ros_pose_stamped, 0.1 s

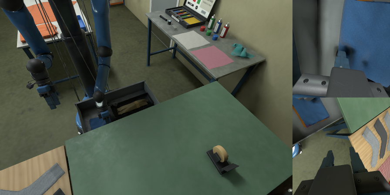R 443 -211 305, 50 0 -87, 84 -26 48, 44. L 542 25 47, 54 0 -84, -84 0 -54, 0. Base. Camera 1111 28 1007, -56 28 -78, 43 90 2
right_pose: {position: {x: 0.4429, y: -0.2114, z: 0.3050}, orientation: {x: 0.766, y: 0.588, z: 0.206, w: 0.157}}
right_gripper: {position: 0.0437}
left_pose: {position: {x: 0.5420, y: 0.0254, z: 0.0467}, orientation: {x: -0.678, y: 0.680, z: -0.200, w: 0.197}}
left_gripper: {position: 0.0000}
base: {forward: 0.0000, left: 0.0000, turn_left: 0.000}

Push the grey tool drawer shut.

right_pose: {position: {x: 0.4426, y: -0.2114, z: 0.3052}, orientation: {x: 0.766, y: 0.588, z: 0.206, w: 0.157}}
left_pose: {position: {x: 0.5288, y: 0.0300, z: 0.0755}, orientation: {x: -0.680, y: 0.682, z: -0.190, w: 0.190}}
left_gripper: {position: 0.0004}
base: {forward: 0.0000, left: -0.0001, turn_left: 0.000}
